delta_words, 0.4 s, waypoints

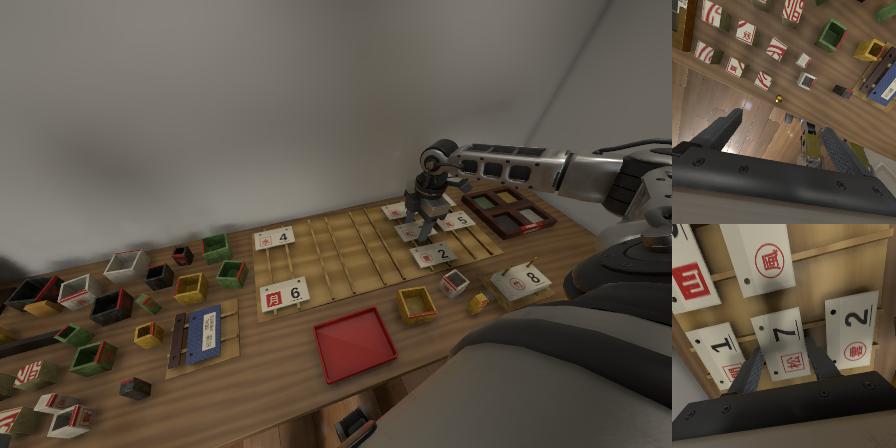R 214 462 446, 0 100 0, 30 0 -95, 57. L -401 333 -20, 0 100 0, 86 0 52, 110. Base. Head -31 45. Camera 487, 0 71 71, 100 0 0

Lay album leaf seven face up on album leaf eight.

R right 1 up 24 near 1 close 3 B500500500
